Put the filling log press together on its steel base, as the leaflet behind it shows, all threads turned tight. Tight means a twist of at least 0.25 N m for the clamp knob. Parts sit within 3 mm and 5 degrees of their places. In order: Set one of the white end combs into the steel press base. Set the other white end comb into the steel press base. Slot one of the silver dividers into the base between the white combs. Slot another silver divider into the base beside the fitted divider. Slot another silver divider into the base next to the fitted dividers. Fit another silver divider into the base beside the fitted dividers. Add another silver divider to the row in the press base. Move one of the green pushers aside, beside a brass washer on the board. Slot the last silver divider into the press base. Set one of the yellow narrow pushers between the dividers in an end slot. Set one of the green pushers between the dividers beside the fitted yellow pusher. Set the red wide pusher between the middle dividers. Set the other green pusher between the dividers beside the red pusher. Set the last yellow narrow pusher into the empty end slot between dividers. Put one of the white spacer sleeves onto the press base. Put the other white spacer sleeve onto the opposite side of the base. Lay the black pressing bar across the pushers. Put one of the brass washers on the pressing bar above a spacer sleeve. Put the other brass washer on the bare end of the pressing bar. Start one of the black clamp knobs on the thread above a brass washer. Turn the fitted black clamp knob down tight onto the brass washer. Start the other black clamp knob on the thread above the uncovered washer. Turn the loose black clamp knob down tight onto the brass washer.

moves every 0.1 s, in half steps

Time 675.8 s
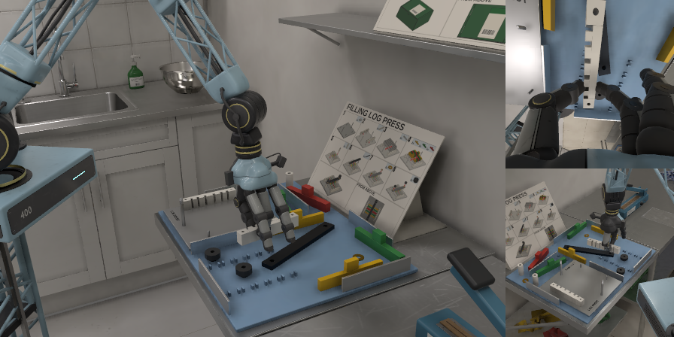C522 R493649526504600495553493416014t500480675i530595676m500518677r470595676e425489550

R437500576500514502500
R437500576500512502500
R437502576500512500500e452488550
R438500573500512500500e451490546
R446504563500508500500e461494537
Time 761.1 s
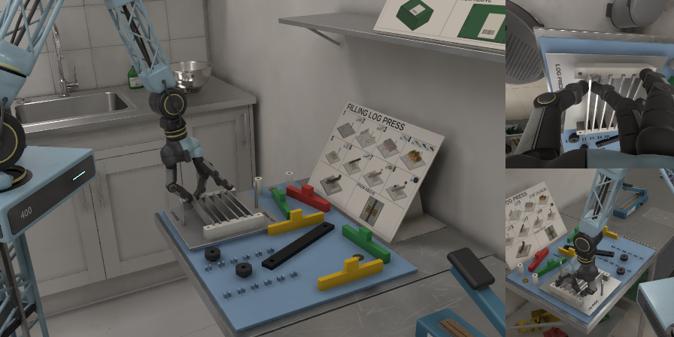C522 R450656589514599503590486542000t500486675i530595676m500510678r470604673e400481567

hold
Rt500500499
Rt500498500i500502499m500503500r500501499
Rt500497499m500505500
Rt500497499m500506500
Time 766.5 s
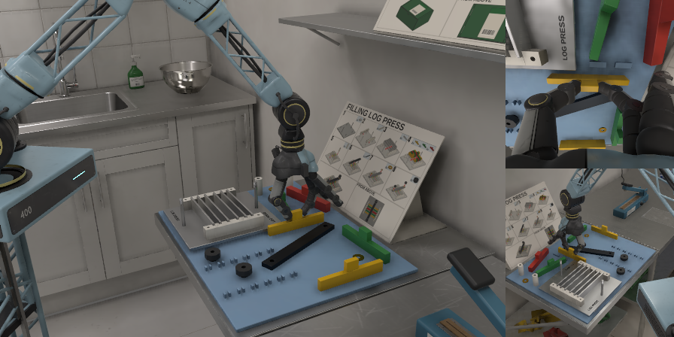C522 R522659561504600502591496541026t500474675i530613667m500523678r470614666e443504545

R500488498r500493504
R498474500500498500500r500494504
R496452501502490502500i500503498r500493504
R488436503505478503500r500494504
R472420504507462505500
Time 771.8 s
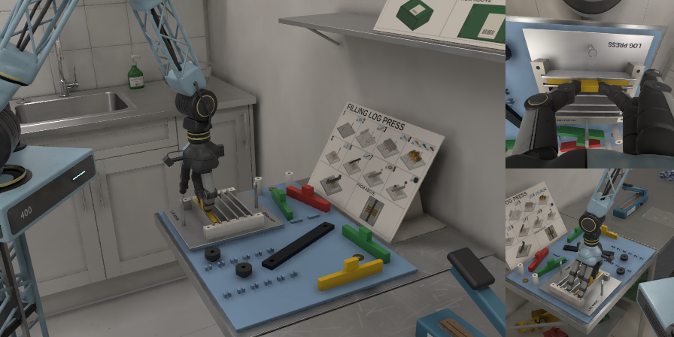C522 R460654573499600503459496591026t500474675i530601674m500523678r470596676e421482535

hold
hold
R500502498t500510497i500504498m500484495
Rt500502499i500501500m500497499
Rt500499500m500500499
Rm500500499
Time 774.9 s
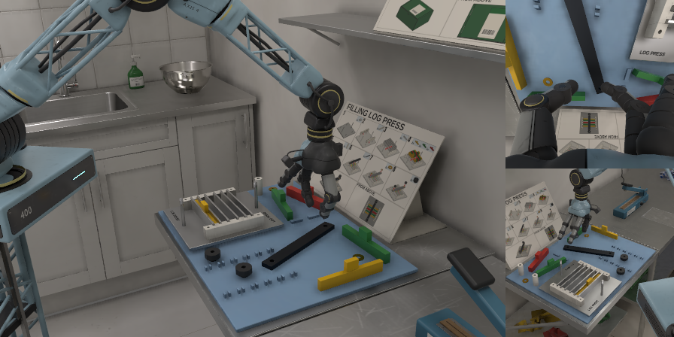C522 R537646542497600504456495590041t500467676i530624657m500531678r470624657e450508510

R604504460
R594508463e544568496
R577512468e541564499
R557518479e533554501
R538522485500498498500e523540501
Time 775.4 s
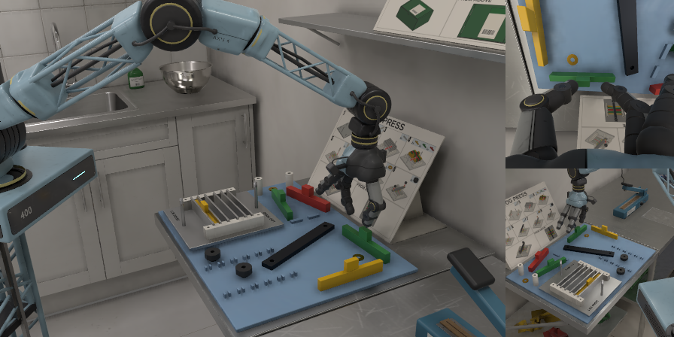C522 R560648533497600504455495589041t500467676i530624657m500531678r470624657e461526508

R521522491
R507516496
R502508500
hold
hold
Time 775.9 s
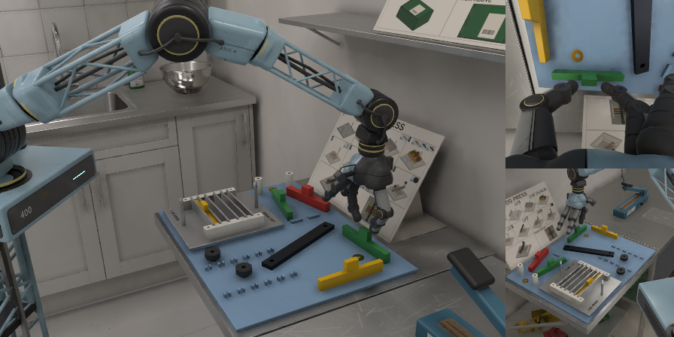C522 R563652531498600504454495589041t500467676i530624657m500531678r470624657e463530508

hold
hold
R500500500
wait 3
R500508500
R500518500
R502522502
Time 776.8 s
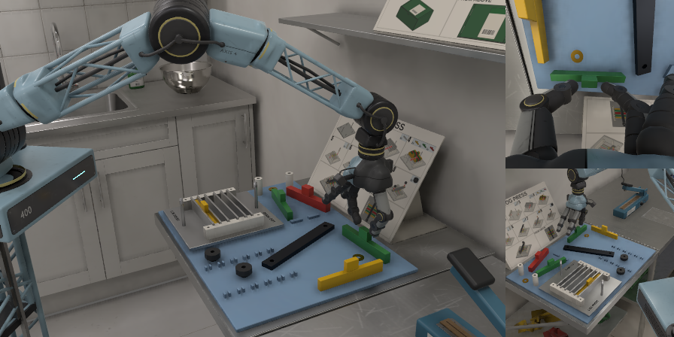C522 R563654532498600504454495589041t500467676i530625657m500531678r470625657e464531508

R502520502500502500500
R500516500
R498512500t500502500m500499500
R498508500t500505500m500495500
R500506500
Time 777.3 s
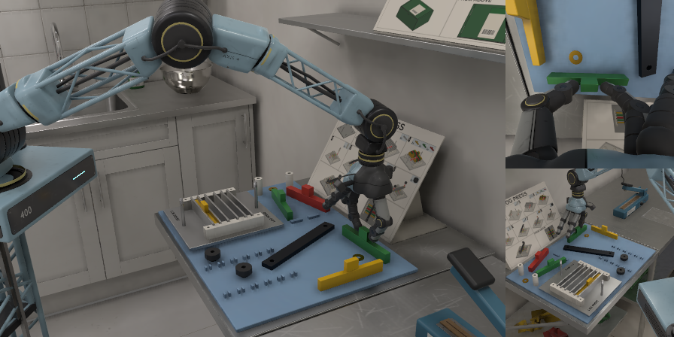C522 R563658532498600504455495589038t500468676i530625657m500530678r470625657e465533508

R500504498t500505500m500495500
R500502498t500505500m500495500
Rt500505500m500495500
Rt500502499m500496499
Rt500508497i500496503m500486495r500495505
Rt500515495i500493506m500477491r500493506
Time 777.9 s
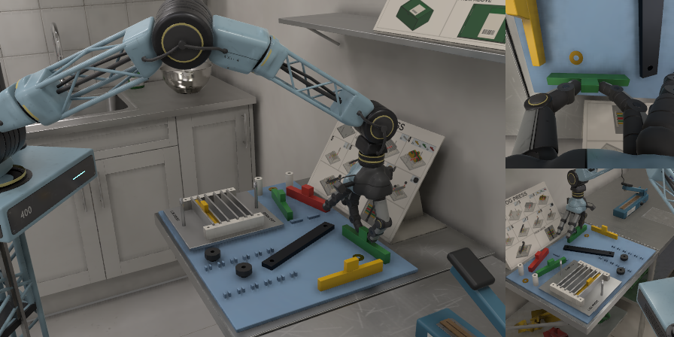C522 R563658532498600504455495589028t500473676i530623658m500524678r470624658e465534508

Rt500517494i500493506m500475490r500493506
R500500500t500517494i500492506m500474490r500492506
R500498500t500517494i500492506r500492506
R500488500i500492506r500492506
R498476500i500492505r500492505
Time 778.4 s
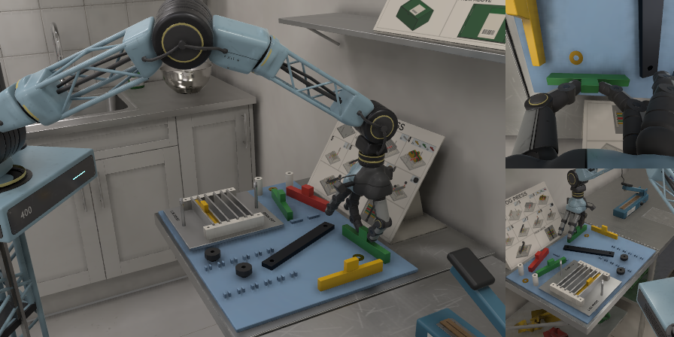C522 R563658532498600504455495589026t500474675i530612667m500523678r470612668e465533508

R493460504500500502500i500492505r500492505
R483448508
R461442517498500502500i500494503r500493504
R439440528498500502500
R420452538497502505500i500495502
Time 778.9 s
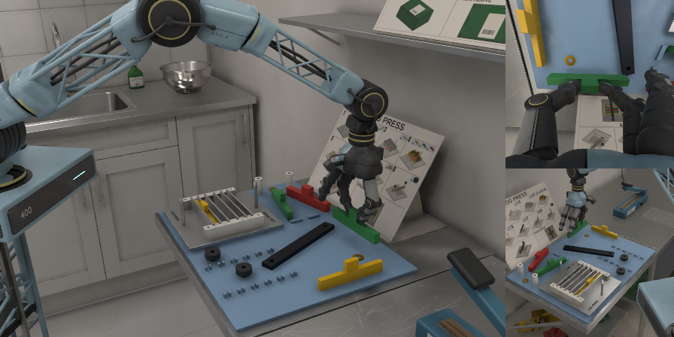C522 R555645535497600504455495589026t500474675i530601674m500523678r470601674e458521509

R413468540497502507500i500495502r500497501
R409482541497502507500
R409486541497502507500i500496502r500498501
R407492543498502509500r500497501
R410496545498500509500
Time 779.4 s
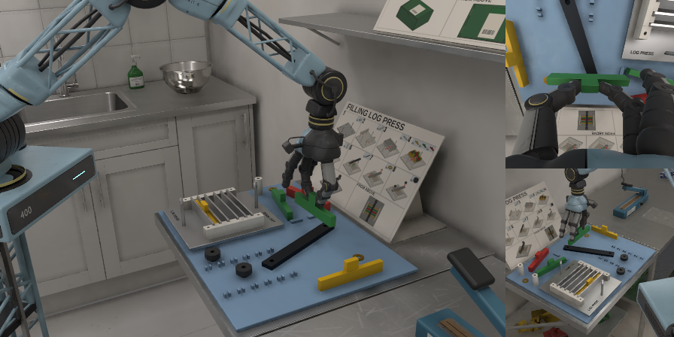C522 R533640545493600501457496590026t500474675i530595676m500523678r470598675e447504514

R409498543498502509500
R407498543497502507500
R407498543495502507500
R407498543496502509500e468470532
R409498543498500509500e468472530
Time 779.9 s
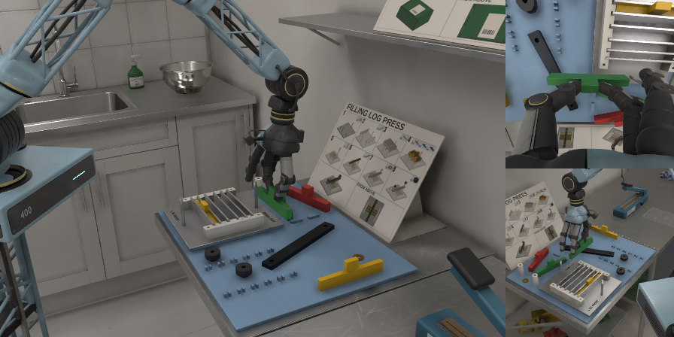C522 R509639557487599498458496591026t500474675i530594677m500523678r470595676e438494521

R409500543497500507500
R409500543497502507500
R409498543497502507500
R409498543499502506500
R411500540499500506500
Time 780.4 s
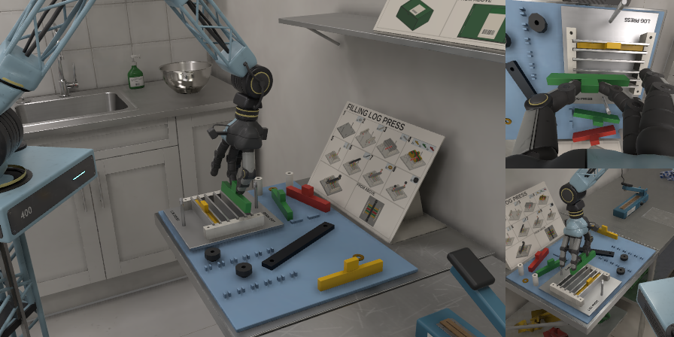C522 R484640568482598496459496591026t500474675i530594677m500523678r470595676e429487528

R422504534499500504500
R441510528499500504500
R463516517
R483520508
R493518504
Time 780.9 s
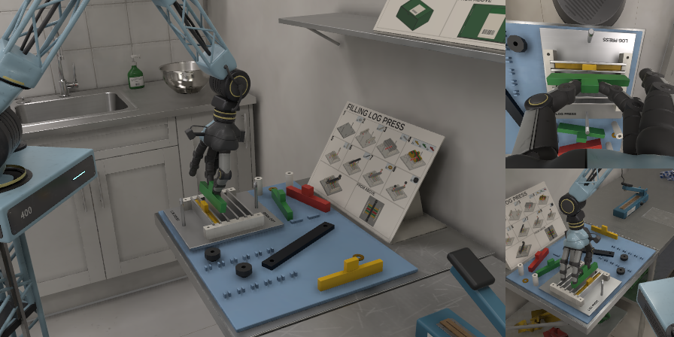C522 R468642576479598495459496591026t500474675i530594677m500523678r470595676e426486532

R498512500
hold
hold
hold
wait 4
R500502500
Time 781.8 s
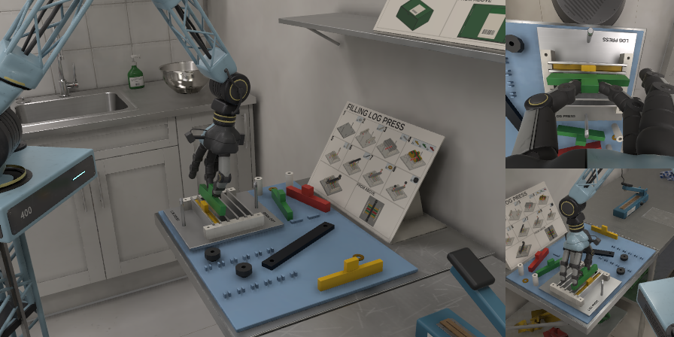C522 R467644576479598495460496591026t500474675i530594677m500523678r470595676e427487532

R500506498500502498500
R500510498
R500508498
R502506500
R502504500
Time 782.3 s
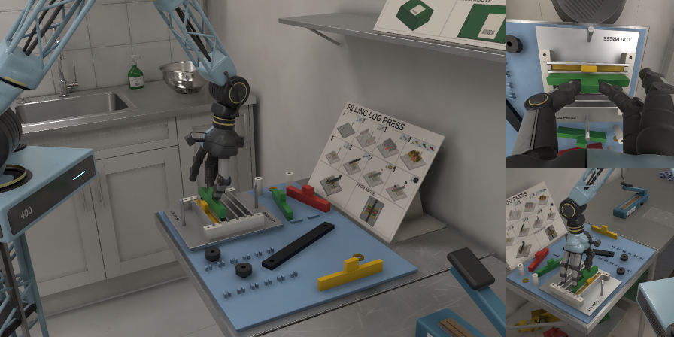C522 R467646576479598495460496592026t500474675i530594677m500523678r470595676e428487533

R500502500502500498500
R497502497504500491500
R491502496507500484500
R488504494508500480500
R488506494508500482500
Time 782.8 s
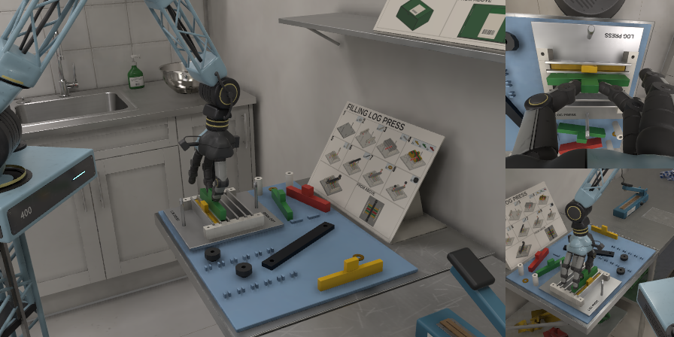C522 R467647575487599499460496592026t500474675i530594677m500523678r470595676e424484532

R490508494507500484500
R491508496505500487500
R496508499504500491500
R498508498
R500510498
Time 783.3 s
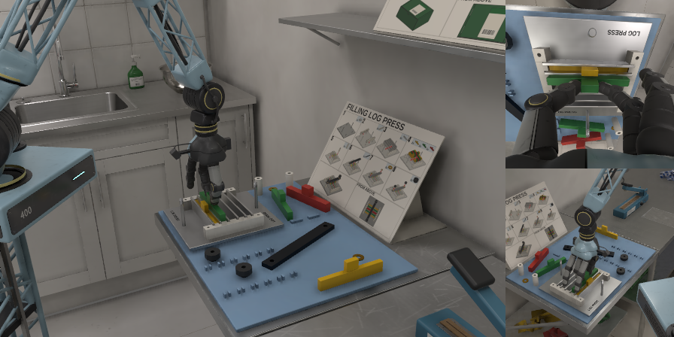C522 R465650575499600504460496591026t500474675i530594677m500523678r470595676e421482533

R500508500
R500508500
R500508500
R500510500
R500510500
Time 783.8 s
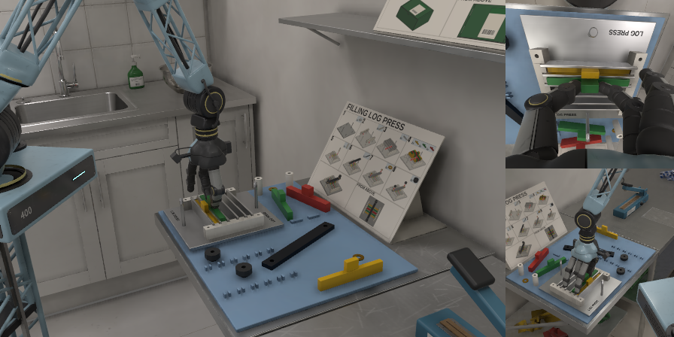C522 R465653575499600504459496591026t500474675i530594677m500523678r470595676e423483534

R500510498
R500508498
R498504500
hold
hold
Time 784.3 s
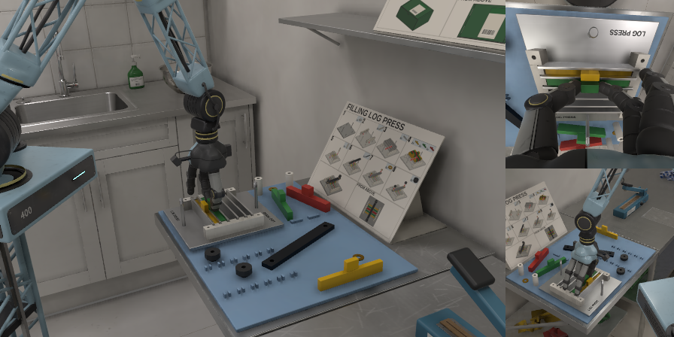C522 R465655575499600504459496591026t500474675i530594677m500523678r470595676e424484534

hold
R500502498t500509498m500487496
Rt500499500m500499500
Rm500501500
hold
Rt500500499m500500499
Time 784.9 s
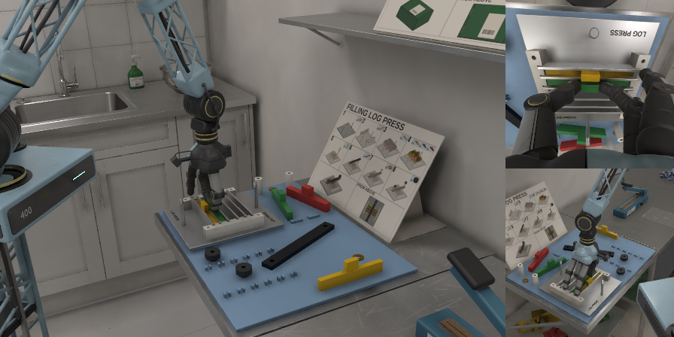C522 R465655575499600504459496591030t500472676i530594677m500526678r470595676e424485534

Rt500499500m500500499
Rt500496500m500503500
Rt500495500m500504500
Rt500497500m500503500
R500500500i500515492r500514492
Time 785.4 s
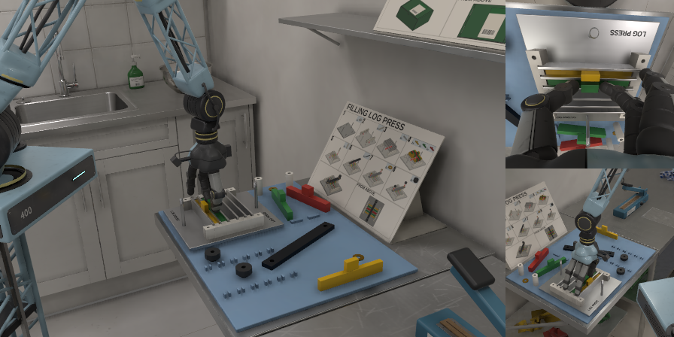C522 R465655575499600504460496591037t500468676i530594677m500529678r470595676e424484534

Ri500520489r500517491
R500490500i500519488r500517490
R502476500500502500500t500499500i500515489m500502500r500514490
R507460503500514500500i500511491r500513490
R516450507500528500500i500508494
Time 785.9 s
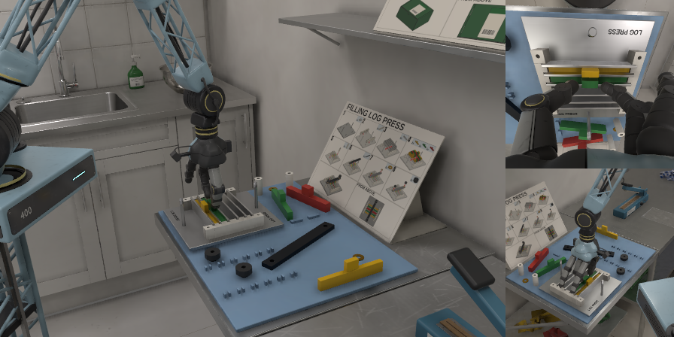C522 R465652574499600504461496592039t500468676i530618662m500530678r470617663e421482533

R534450513500544500500t500499500i500505496r500506496
R551458519500556500500
R560468521500560500500
R558478522500560500500i500502498
R554486521500560500500r500501499e504510538
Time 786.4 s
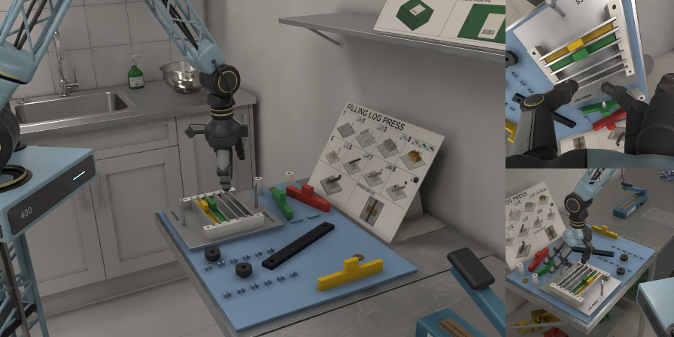C522 R477641579501600504506496600041t500467676i530622659m500531678r470624658e417480537

R553490519500562500500e505512542
R551492519500562500500
R549494518500560500500r500502498
R549496518500560498500
R549498518500560498500
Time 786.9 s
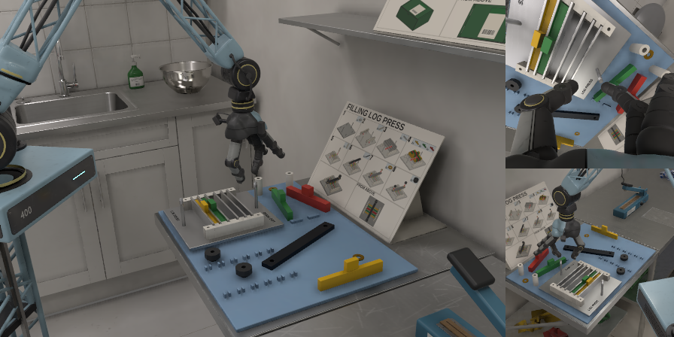C522 R492638584502600503564497577041t500467676i530622659m500531678r470623659e420484548

R547498518500560498500
R547498516500560498500
R547500518500560500500
R549500518500560500500
R549502516500560498500
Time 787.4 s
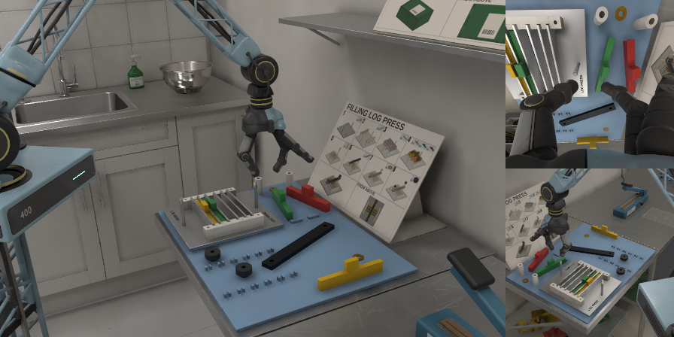C522 R505638589502600501595497530041t500467676i530622659m500531678r470623659e423491558

R547502518500560498500
R548504520502560498500
R551506519502560498500
R553508519500560498500
R554512521500562500500
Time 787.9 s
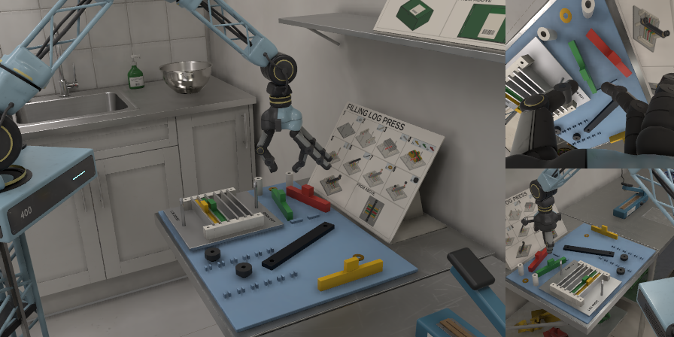C522 R518639594503600499596497474041t500467676i530622659m500531678r470623659e428500569

R556520522500562500500
R558524520500558498500e525562548
R549530520500550498500
R538534516500542498500
R526534508502532498500
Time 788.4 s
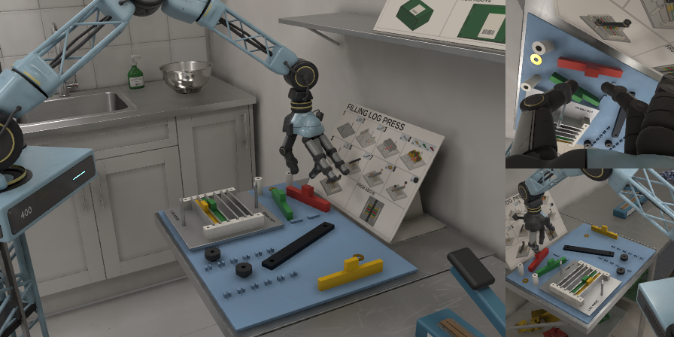C522 R531646599501600497574497433041t500467676i530622659m500531678r470623659e435516580

R515530503502522498500
R506522501502512498500
R502514500500506498500
hold
R498502500
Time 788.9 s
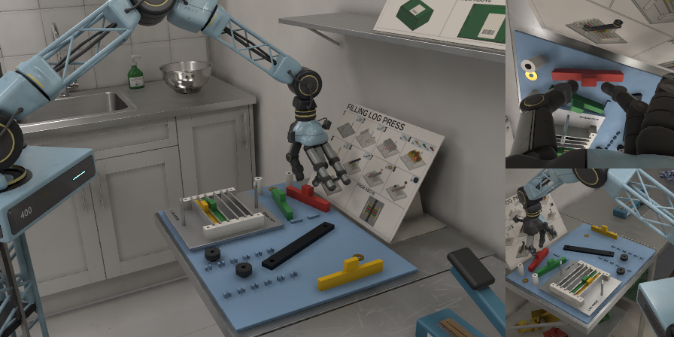C522 R534652600502600497562496422041t500467676i530622659m500531678r470623659e437521582

R500500500500500500500
hold
hold
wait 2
R498510498
R497520497
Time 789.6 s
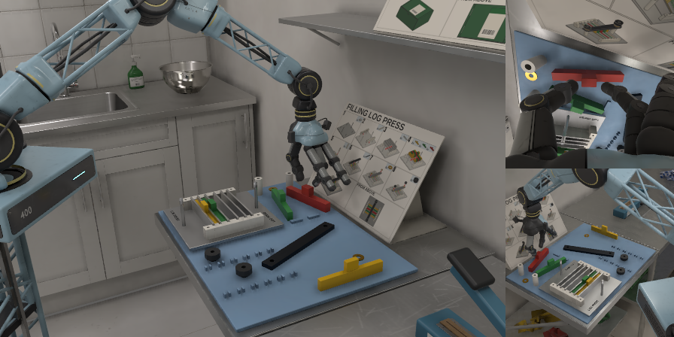C522 R534652600502600497562496422041t500467676i530622659m500531678r470623659e437521582

R497522497
R497518497
R498516498
R500514500t500502500i500502498m500499500r500502498
R500510500t500505500m500496500
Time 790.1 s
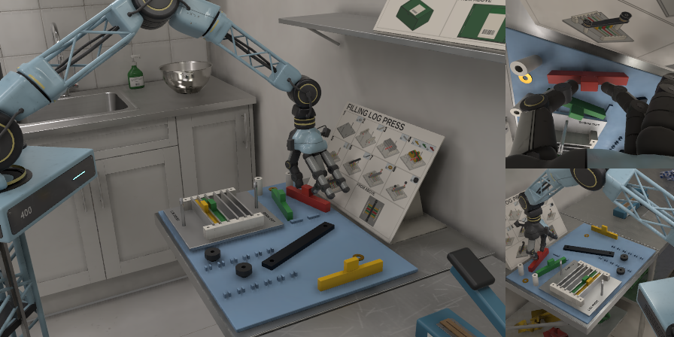C522 R533658599502600497562496422041t500467676i530622659m500531678r470623659e438524582

R500506500
R500504498t500505500m500496500
Rt500505500m500496500
R500502500t500501500m500496500
R500500500t500499500m500496500
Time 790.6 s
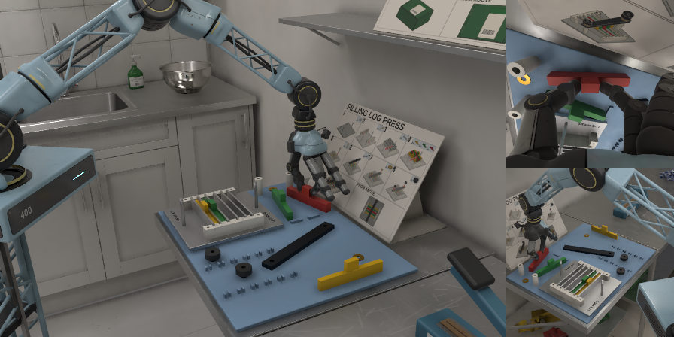C522 R534659599502600497562496422030t500473676i530622660m500526678r470622660e439524582

Rt500506498i500502498m500492497r500502498
Rt500513496i500498501m500483494r500498502
Rt500519493i500495504m500476490r500494505
Rt500517494i500493505r500492506
R500498500t500517494i500495504m500475490r500492506
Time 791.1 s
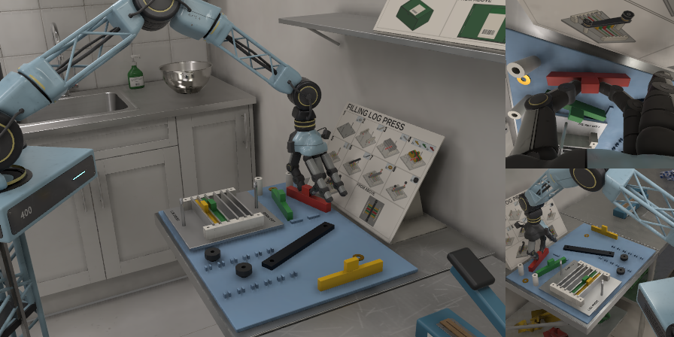C522 R534659599502600497562496422026t500475675i530611668m500524677r470613667e439524582

R500488500i500497502r500495504
R498474498i500499500r500498501
R495454497502502500500
R489436496502504498500i500496502r500499501
R471420490503506497500i500493504r500495503
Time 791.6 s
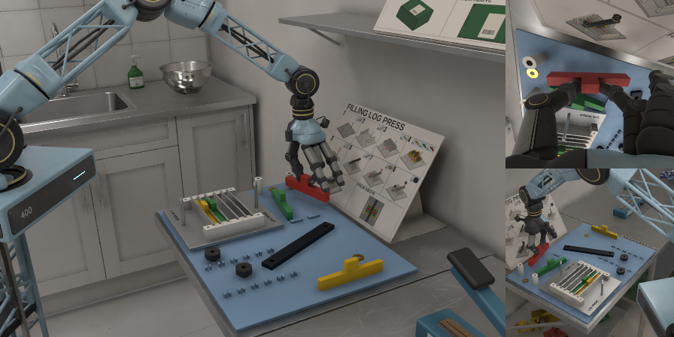C522 R533651599503600497561496421026t500475675i530607670m500524677r470608670e435518581

R449412483503506497500i500492504r500496503
R428422473503508495500
R413440468503510495500i500495503
R402458465503512495500i500494502r500503498
R400468463503512495500e419426477
